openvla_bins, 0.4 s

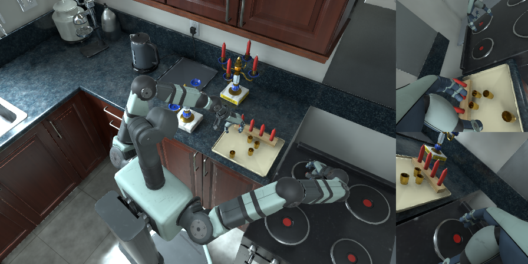R 480 186 1198, -23 55 80, 29 -75 59, 74, tips 12 -4 104, 20 83 105, 5 83 105, -8 34 55. L 163 -7 1265, 1 61 79, -99 11 -7, 45, tips 13 -11 104, 20 -68 105, 5 -68 105, -8 -34 56. Base. Camera 1212, -1 -62 -78

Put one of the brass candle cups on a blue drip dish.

128 128 128 128 128 128 235 128 128 128 128 128 128 128 128 128 128 128 128 131 171 181 128 116 111 142 128 128 128 128 128 128 128 128 128 128 128 128 128 128 128
